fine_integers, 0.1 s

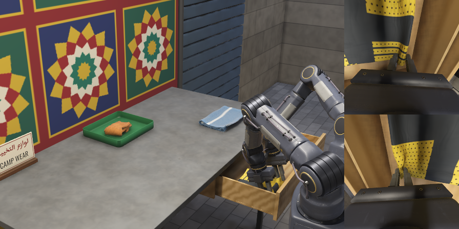R 340 -292 683, -37 0 -93, 93 0 -37, 11. L 339 -129 682, -38 0 -93, -93 0 38, 23. Base. Camera -173 1402 1714, 51 -77 -39, -83 -55 1
34009,-29243,68252,-20117,-20128,3903,1087,33946,-12884,68174,20124,-20042,-3896,2300,0,0,0

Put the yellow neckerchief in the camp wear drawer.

33582,-29218,68472,-20126,-20116,3899,2787,33520,-12862,68509,20125,-20039,-3915,2800,-3,-3,1
